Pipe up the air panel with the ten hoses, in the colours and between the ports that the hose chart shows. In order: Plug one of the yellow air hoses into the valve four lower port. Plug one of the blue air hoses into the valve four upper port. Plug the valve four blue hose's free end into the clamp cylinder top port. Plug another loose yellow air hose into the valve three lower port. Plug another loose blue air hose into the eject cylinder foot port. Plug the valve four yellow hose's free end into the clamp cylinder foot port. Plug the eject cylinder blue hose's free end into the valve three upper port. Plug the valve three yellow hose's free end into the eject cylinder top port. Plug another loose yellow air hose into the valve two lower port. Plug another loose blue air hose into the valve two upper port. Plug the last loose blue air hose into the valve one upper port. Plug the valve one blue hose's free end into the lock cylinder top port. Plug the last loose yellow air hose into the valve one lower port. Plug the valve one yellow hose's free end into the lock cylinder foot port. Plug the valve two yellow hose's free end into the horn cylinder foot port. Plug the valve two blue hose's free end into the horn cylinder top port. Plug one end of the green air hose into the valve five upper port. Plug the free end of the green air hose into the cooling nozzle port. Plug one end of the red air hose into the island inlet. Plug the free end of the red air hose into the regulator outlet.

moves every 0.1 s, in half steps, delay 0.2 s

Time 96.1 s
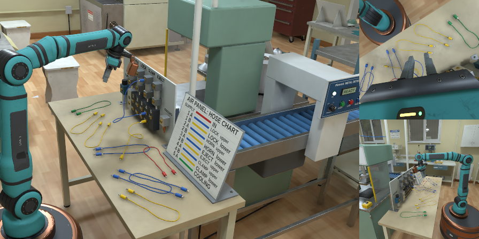C526 R408677706464593500493497600026

R500580508502608507500
R501586511504606507500
R504594514504606507500
R508598515506604508500
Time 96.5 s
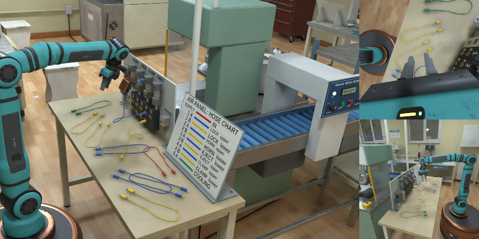C526 R408690708468592524556498583026

R510606515507602506500
R512612518509598505500
R511614520508588502500
R505610520508574502500
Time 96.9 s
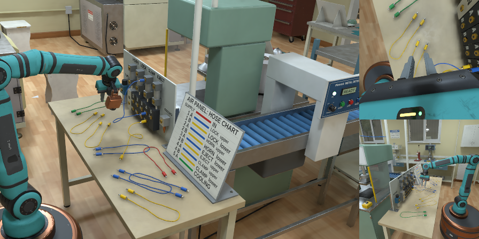C526 R409708711485589542594500534026

R497598518504554501500
R490578514502534501500
R488552507501518498500
R491526502
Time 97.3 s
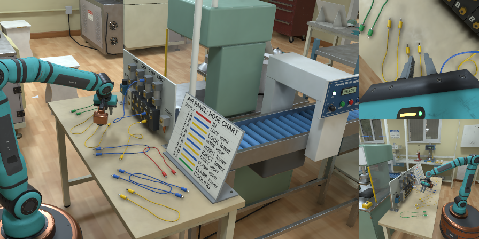C526 R410727714503587548600501492026

hold
hold
hold
R501508504
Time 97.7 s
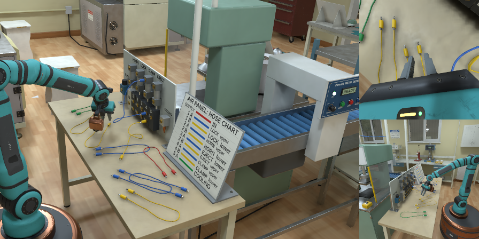C526 R409732715506587548599500487026

R501520511
R501534517
R503540519500502500500
R502542521
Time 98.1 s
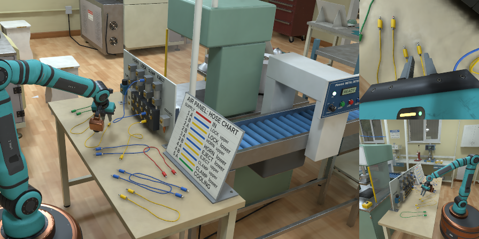C526 R409735717506587548599500487026

R502540521
R500532516
R501522511
R499510504
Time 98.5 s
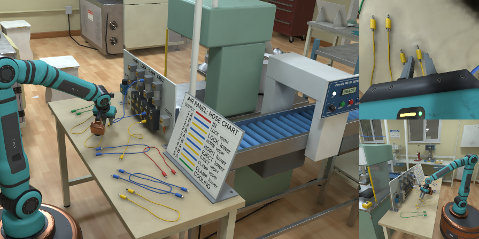C526 R410742720507587548599500486026

hold
hold
R501498498500500500474
hold
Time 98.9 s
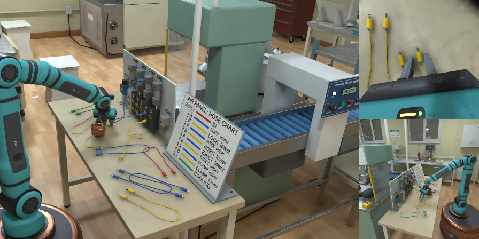C526 R410744721507587548599500486026

hold
R498498499
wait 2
R501468498500498500500
R499438498500490500500
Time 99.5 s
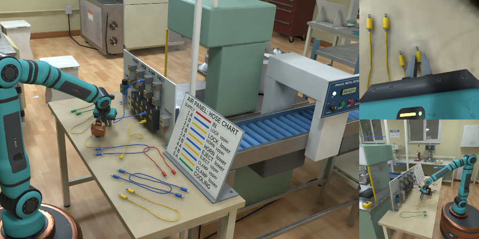C526 R410744721507587548599500486012

R474406495499472498500
R446394491497450497500
R422400490493424494500
R414416488494406492500
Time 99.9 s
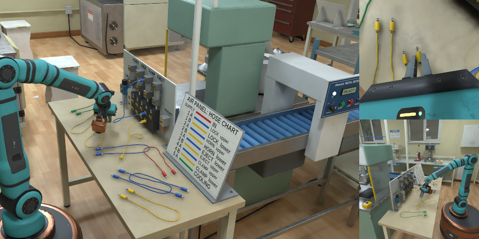C526 R408733721503588548600499496012

R417438493496392491500
R424456495498388491500
R438472497500384492500
R451482497502384494500
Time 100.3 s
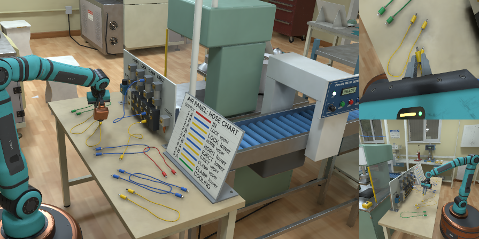C526 R394720719483590540587495549012

R468490497503382497500
R482494497504384499500
R496500499504384501500
R507502498504384501500
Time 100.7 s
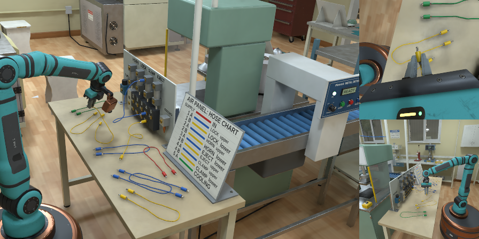C526 R386717719464591522534491594012

R515504498503384503500
R520504495503384505500
R524508494503384505500
R526510495503384505500
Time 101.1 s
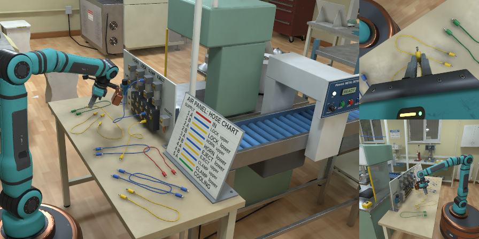C526 R387717719457590495466489593012

R530510496501386504500
R532510497499386504500
R535512495499384504500
R537512496499384504500
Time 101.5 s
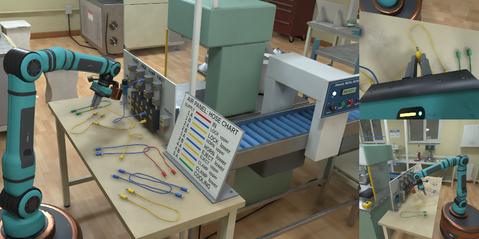C526 R392719718468589469414486549012

R539512494497384503500
R538512496497384503500
R540512497498384501500
R540512497498384501500
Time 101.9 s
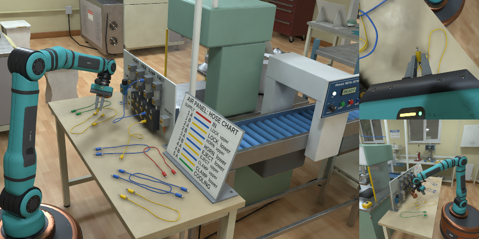C526 R399722718494588453403484483012

R543512495496384499500
R545514496496384499500
R547514497496384499500
R551514498496386499500
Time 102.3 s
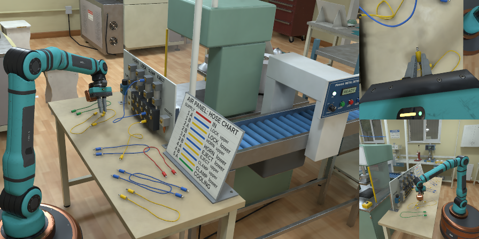C526 R406725718526587458437482424012

R556516499499386498500
R563516499499386498500
R574518502499394498500
R586516504499410498500
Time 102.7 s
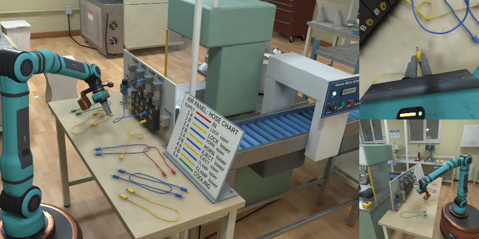C526 R415728718547586483500480402012

R597514509501440498500
R603510512501468498500
R592506511502488499500
R576506509
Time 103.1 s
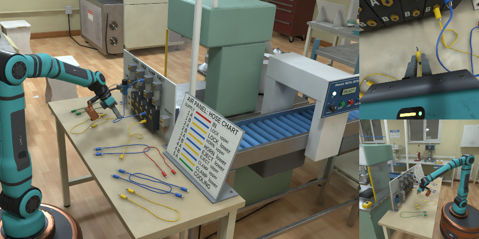C526 R430731719551586507547479414012

R546500505
hold
hold
hold
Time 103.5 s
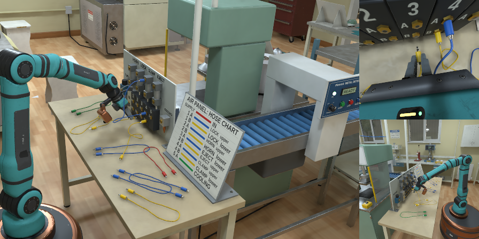C526 R442732721551585509549480415012

hold
hold
hold
hold
